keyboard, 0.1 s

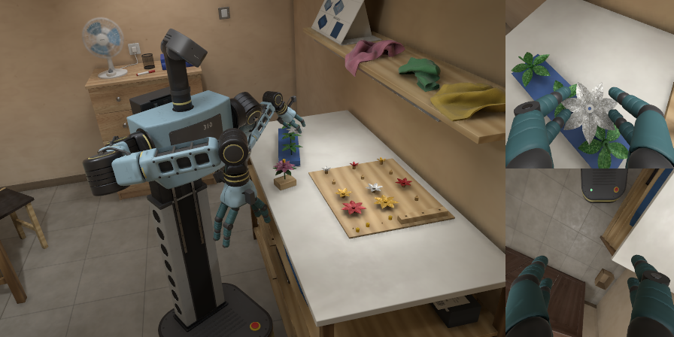R -78 629 845, 0 100 0, 76 0 65, 112, tips 19 -66 131, 19 66 131, -19 66 131, -19 -66 131. L 137 808 1842, 47 79 40, 64 0 -77, 51, tips 19 34 131, 19 -34 131, -19 -36 131, -19 36 131. Base. Camera 956, -4 48 87, 100 8 0

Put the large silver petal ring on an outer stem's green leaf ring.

L> a16 f2 w18 q1 x1
